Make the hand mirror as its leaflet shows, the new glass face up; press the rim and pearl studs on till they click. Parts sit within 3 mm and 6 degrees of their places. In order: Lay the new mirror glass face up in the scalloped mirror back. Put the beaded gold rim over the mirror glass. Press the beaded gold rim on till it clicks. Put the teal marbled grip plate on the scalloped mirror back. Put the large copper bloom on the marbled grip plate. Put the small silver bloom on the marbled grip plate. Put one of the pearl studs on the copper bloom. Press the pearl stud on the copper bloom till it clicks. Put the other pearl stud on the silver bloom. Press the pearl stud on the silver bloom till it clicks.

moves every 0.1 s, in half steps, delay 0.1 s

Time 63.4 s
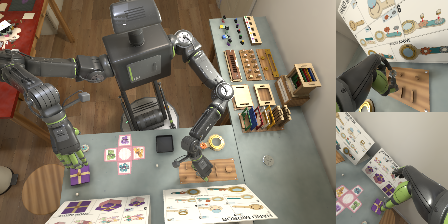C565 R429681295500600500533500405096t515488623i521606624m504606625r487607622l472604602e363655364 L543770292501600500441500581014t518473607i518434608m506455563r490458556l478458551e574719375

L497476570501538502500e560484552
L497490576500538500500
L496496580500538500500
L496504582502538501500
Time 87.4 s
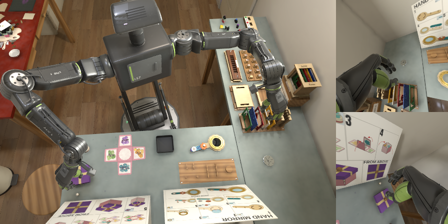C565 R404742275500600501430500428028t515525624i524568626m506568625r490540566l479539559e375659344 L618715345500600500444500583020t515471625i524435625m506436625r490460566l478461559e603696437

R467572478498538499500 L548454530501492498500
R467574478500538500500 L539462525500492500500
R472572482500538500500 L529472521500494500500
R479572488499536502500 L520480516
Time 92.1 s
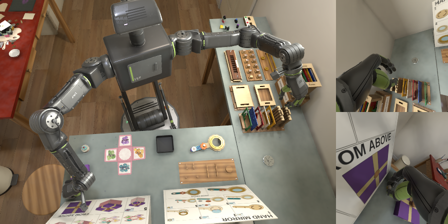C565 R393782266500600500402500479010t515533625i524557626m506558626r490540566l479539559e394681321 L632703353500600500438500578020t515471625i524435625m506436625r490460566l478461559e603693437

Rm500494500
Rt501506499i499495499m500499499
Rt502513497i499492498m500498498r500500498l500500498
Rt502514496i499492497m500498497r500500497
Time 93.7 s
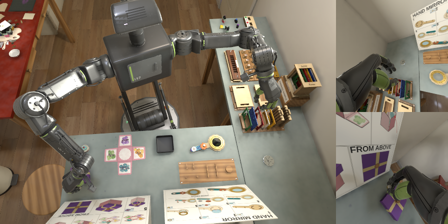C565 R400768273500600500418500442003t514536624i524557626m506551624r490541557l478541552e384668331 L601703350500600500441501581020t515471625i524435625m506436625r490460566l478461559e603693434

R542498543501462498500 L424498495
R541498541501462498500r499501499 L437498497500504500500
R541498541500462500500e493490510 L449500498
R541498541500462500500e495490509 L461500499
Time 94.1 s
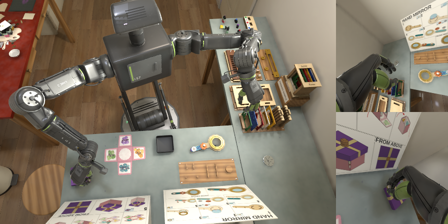C565 R409767282500600500439500421003t514536624i525556626m506552624r490542556l478542551e381665334 L584703348501600500443500582020t515471625i524435625m506436625r490460566l478461559e602690428

R542496541501462498500e493494510 L473498501
R541498539501464498500e492498508 L483498501
R534498534498470499500e495498505
R527498528498474499500
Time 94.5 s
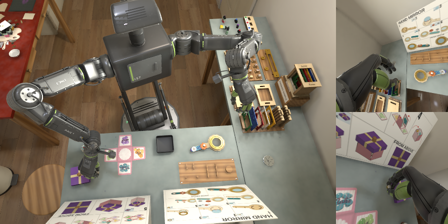C565 R418767290500600500463500407003t514536624i525556626m506552624r490542556l478542551e380664336 L578703348501600500444500583020t515471625i524435625m506436625r490460566l478461559e602689425

R519498520501482498500
R513498514502490499500t504512497i496488496m499500500r500501500
R506498508500494500500
hold
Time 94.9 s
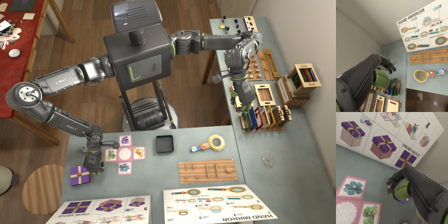C565 R423767295500600500477500403003t514536624i525556626m506552624r490542556l478542551e379664337 L578703348500600500444500583020t515471625i524435625m506436625r490460566l478461559e602689425

hold
hold
B500503507
B499508518
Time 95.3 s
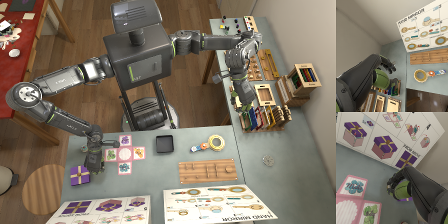C565 R423767295500600500478500402003t514536625i524557627m505552624r490543556l478542551e379664337 L578703348500600500444500583020t515471625i524435625m506436625r490460566l478461559e602689425

B498514531
B498519542
B498524553
Rt504512496m501501501 B497528562
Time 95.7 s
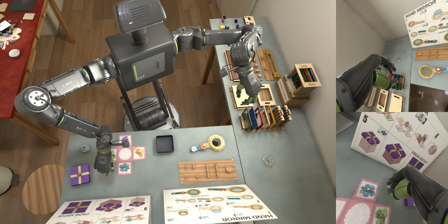C565 R438767294500600500486500401003t514536625i524557627m505552624r490543556l478542551e391664332 L588703359501600500437500578020t515471625i524435625m506436625r490460566l478461559e606690439

B496531568
B495533574
B495533575
L497498503 B495534575
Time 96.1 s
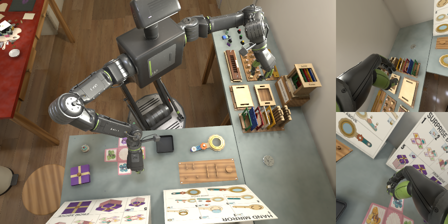C565 R477767297500600500506500400004t515536625i524557627m506552625r490543556l478542551e422664325 L610703392500600500422500563020t515471625i524435625m506436625r490460566l478461559e611689473

B495533573
B495531570
B496528564
B497524555
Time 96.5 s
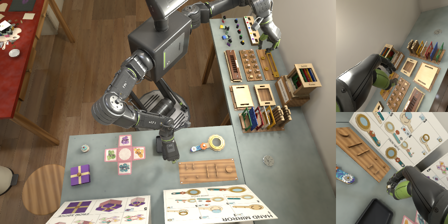C565 R517767310500600500528500404004t515536625i524557627m506552625r490543556l478542551e457664325 L626703432500600500410500544020t515471625i524435625m506436625r490460566l478461559e608689511

B498520545
B498515533
B499510521
hold
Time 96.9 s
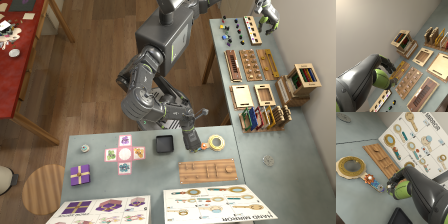C565 R540767323500600500541500409004t515536625i524557627m506552625r490543556l478542551e479664329 L631703459500600500405500531020t515471625i524435625m506436625r490460566l478461559e603689534

R497500497
hold
hold
hold
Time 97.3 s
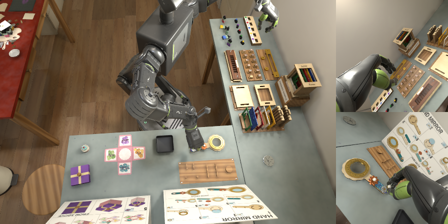C565 R542767324500600500543500410004t515536625i524557627m506552625r490543556l478542551e481664329 L631703461500600500405500530020t515471625i524435625m506436625r490460566l478461559e602689536

hold
hold
hold
hold
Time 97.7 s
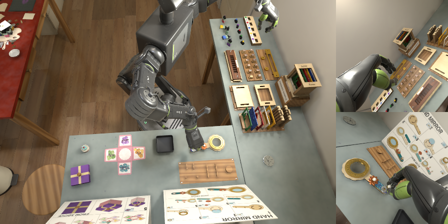C565 R542767324500600500543500410004t515536625i524557627m506552625r490543556l478542551e481664329 L631703461500600500405500530020t515471625i524435625m506436625r490460566l478461559e602689537

R495502495
R493508490
R493518490
R494528492
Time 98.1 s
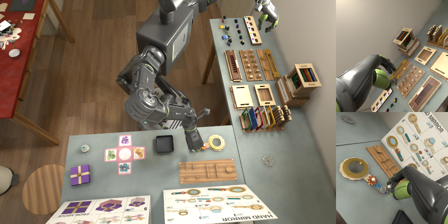C565 R541769322500600500543500410004t515536625i524557627m506552625r490543556l478542551e480665329 L631703461500600500405500530020t515471625i524435625m506436625r490460566l478461559e602689537

R497528497
R498522499
R498514501
R498506501
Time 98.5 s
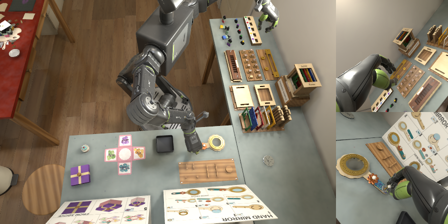C565 R541774322500600500543500410004t515536625i524557627m506552625r490543556l478542551e482669327 L631703461500600500405500530020t515471625i524435625m506436625r490460566l478461559e602689537

R498502501
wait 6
R499498502
hold
R499498502t503511497
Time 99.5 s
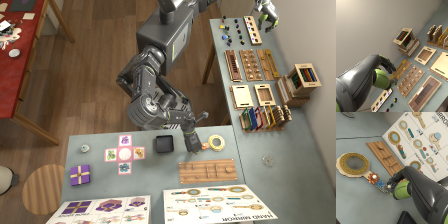C565 R541775322500600500543500410004t515536625i524557627m506552625r490543556l478542551e482670326 L631703461500600500405500530020t515471625i524435625m506436625r490460566l478461559e602689537

hold
hold
hold
R498502499
R498506499
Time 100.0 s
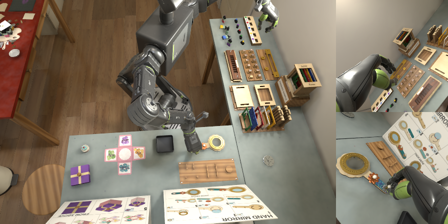C565 R541775322500600500543500410004t515536625i524557627m506552625r490543556l478542551e482670326 L631703461500600500405500530020t515471625i524435625m506436625r490460566l478461559e602689537

R500508500
R500506500
R498504501
R498504501
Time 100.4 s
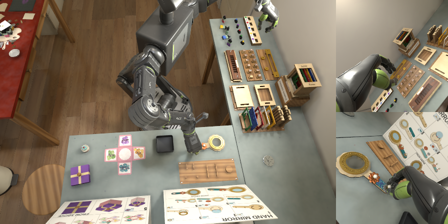C565 R541777322500600500543500410004t515536625i524557627m506552625r490543556l478542551e483672326 L631703461500600500405500530020t515471625i524435625m506436625r490460566l478461559e602689537

R498508501
R498508501t504512496i498487495m500499500
R498494501t504514495i497486494m500498499
hold
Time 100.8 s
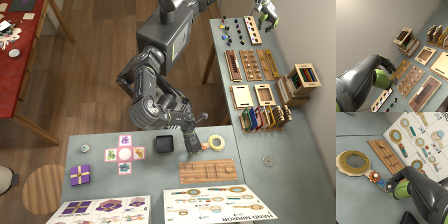C565 R541779322500600500543500410004t515536625i524556627m506552625r490543556l478542551e483673325 L631703461500600500405500530020t515471625i524435625m506436625r490460566l478461559e602690537

R498494501m500499499
hold
hold
R500498500
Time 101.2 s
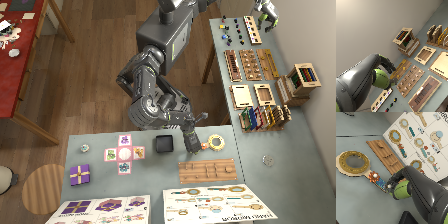C565 R541777322500600500543500410003t515536624i524556626m506552625r490543556l478542551e483672326 L631703461500600500405500530020t515471625i524435625m506436625r490460566l478461559e602689537

R500496500t504511496i498488495m500501500
R498492501
R498490501t504511497i498488496
R498492501m500499500
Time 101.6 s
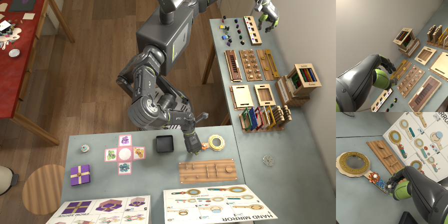C565 R541777322500600500543500410004t515536624i525556626m506553625r490543556l478542551e482672326 L631703461500600500405500530020t515471625i524435625m506436625r490460566l478461559e602689537

hold
hold
hold
hold
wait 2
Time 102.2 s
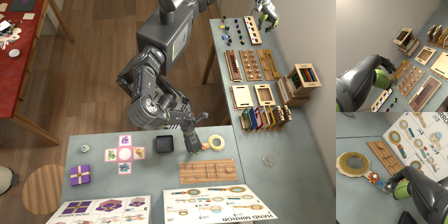C565 R541776322500600500543500410003t515536625i526556626m506552625r490543556l478542551e482671326 L631703461500600500405500530020t515471625i524435625m506436625r490460566l478461559e602689537

hold
R500500500
R500502500
R500502500
R498504499
R498504499
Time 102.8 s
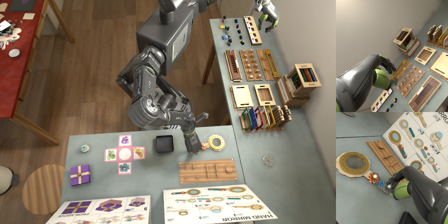C565 R541777321500600500543500410003t515536625i526556626m506552625r490543556l478542551e482672326 L631703461500600500405500530020t515471625i524435625m506436625r490460566l478461559e602689537

R498506501
R498506501
R498506501
hold
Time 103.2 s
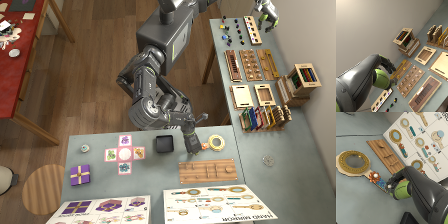C565 R541779321500600500543500410003t515536625i526556626m506552625r490543556l478542551e483673325 L631703461500600500405500530020t515471625i524435625m506436625r490460566l478461559e602689537

hold
Rt505511497
hold
Rt504509498i497491497
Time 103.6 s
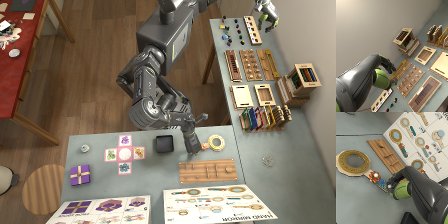C565 R541779321500600500543500410003t515536625i525556626m506552625r490543556l478542551e483674325 L631703461500600500405500530020t515471625i524435625m506436625r490460566l478461559e602689537

Rt501503499i499497499
Rt499499500i500501500m500501500
Rt499497500i500503500m500504500
Rt500495500i500505500m500506500
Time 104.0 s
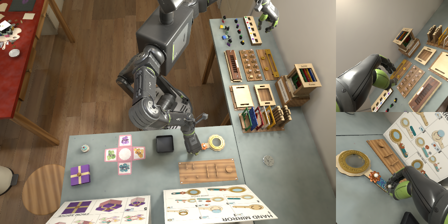C565 R541779321500600500543500410005t515534625i526557627m506552625r490543556l478542551e483674325 L631703461500600500405500530020t515471625i524435625m506436625r490460566l478461559e602689537

Rt500491499i501511499m500513500r500500503l500500502
Rt500496500i499507499m500510501r500500504l500499503
Rt500499500i498503499m500506500r501496505l501497504
Rm500501500r500498505l501498505
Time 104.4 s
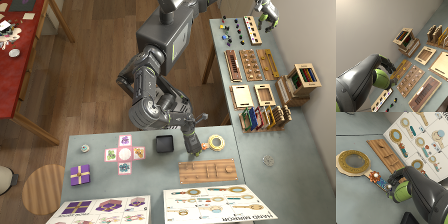C565 R541779321500600500543500410023t515528625i525566626m506565625r490543559l478541553e483674325 L631703461500600500405500530020t515471625i524435625m506436625r490460566l478461559e602689537

R499496502i499499500r500500503l500500503
Rr500501503l500500503
R499490502i500499500r500500502
R498484499r500499503
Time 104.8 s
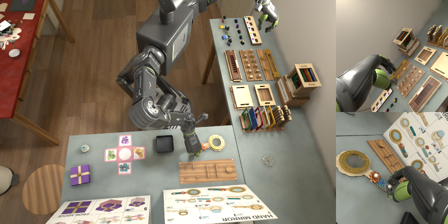C565 R541779322500600500543500410021t515529625i524565625m506565625r490541564l478539558e483673325 L631703461500600500405500530020t515471625i524435625m506436625r490460566l478461559e602689537

R501480496r500499501l501500501
R505480491r500500501
R506484485
R507490481
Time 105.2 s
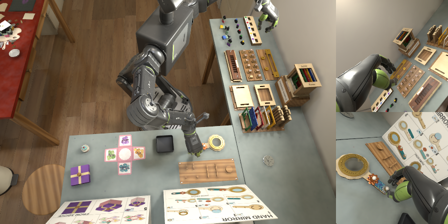C565 R542775320500600500543500410021t515529625i524564625m506565625r490540566l479539559e482671326 L631703461500600500405500530020t515471625i524435625m506436625r490460566l478461559e602689537

R506498487
R504504493
R501508496
R500512500
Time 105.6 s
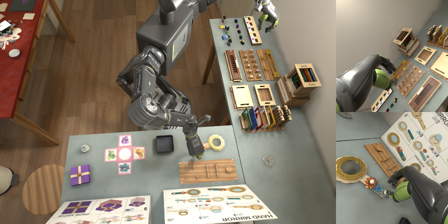C565 R543775317500600500543500410021t515529625i524564625m506565625r490541566l479539559e482671326 L631703461500600500405500530020t515471625i524435625m506436625r490460566l478461559e602689537

R498516501
R496520499e514512496
R497518497t502502500
hold
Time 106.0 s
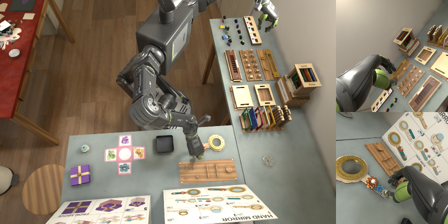C565 R543776318500600500543500410022t513527625i524564625m506565625r490541566l479539559e484672326 L630703461500600500405500530020t515471625i524435625m506436625r490460566l478461559e602689537

hold
Rt503503500
Rt504504499
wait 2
R497506497t505498500i500506500m500506500
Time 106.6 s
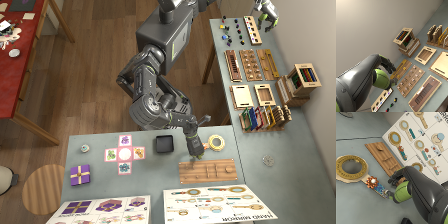C565 R543777318500600500543500410022t513528624i524564625m506565625r490541566l479539559e484671326 L630703462500600500405500530020t515471625i524435625m506436625r490460566l478461559e602689537

R497494497t505484501i500518500m500518500
R500482500t505468500i500529500m500528500
R499466504t502460498i500531500m500534500
R495440509t498473497i500521499
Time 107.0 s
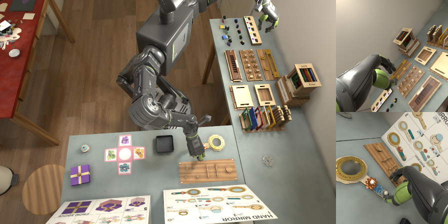C565 R543774317500600500543500410068t519505625i524588626m506588626r490541566l479539559e483670326 L631703460500600500405500530020t515471625i524435625m506436625r490460566l478461559e602689537

R490420514t497489498i500511498e467442530
R484418518i500504499e465438536
R482426520m500501500e465444536
R485438517t499501500e470454533
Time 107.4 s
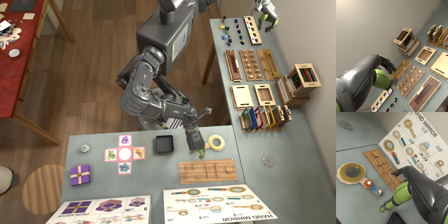C565 R541759321501600500543500410096t516487623i524604625m506606625r490541566l479539559e476660332 L630703461500600500405500530020t515471625i524435625m506436625r490460566l478461559e602690537

R485452515e475464528
R489468511
R494478507
hold
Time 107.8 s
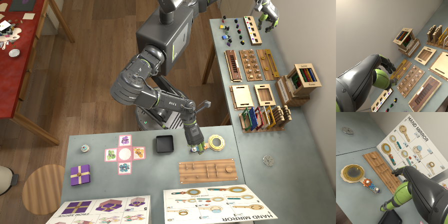C565 R539749323500600500543500410096t515488623i524606624m506606625r490541566l479539559e470651338 L631703461500600500405500530020t515471625i524435625m506436625r490460566l478461559e602690536

hold
R498498499
hold
hold
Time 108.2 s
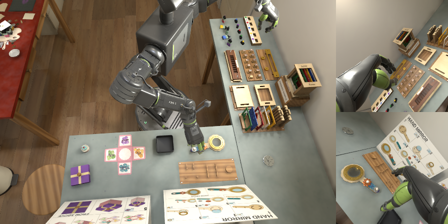C565 R538749323500600500543500410096t515488623i524606624m506606625r490541566l479539559e470651338 L631703461500600500405500530020t515471625i524435625m506436625r490460566l478461559e602690536

hold
hold
hold
hold
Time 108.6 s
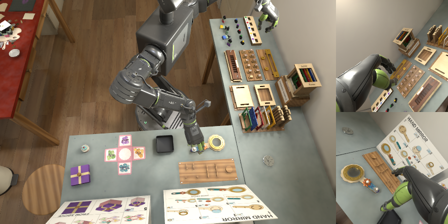C565 R538749323500600500543500410096t515488623i524606624m506606625r490541566l479539559e470651338 L631703461500600500405500530020t515471625i524435625m506436625r490460566l478461559e602690537

hold
hold
hold
hold
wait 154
done
